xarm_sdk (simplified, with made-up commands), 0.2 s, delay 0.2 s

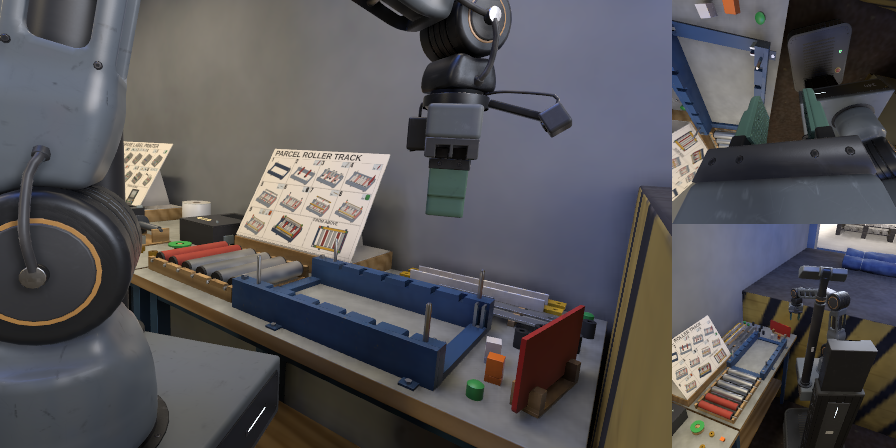R 363 216 255, 0 0 -100, -2 -100 0, 44. Base. Camera 347 -248 299, -23 96 -17, 97 24 6
arm.set_servo_cartesian([363.2, 216.5, 255.4, -179.9, 0.1, -1.1])
arm.set_gripper_position(398)
base.move(0.0, 0.0, 0.0)

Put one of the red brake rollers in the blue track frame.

arm.set_servo_cartesian([362.9, 217.0, 255.3, -179.9, 0.1, -1.1])
base.move(19.5, 2.1, 12.6)
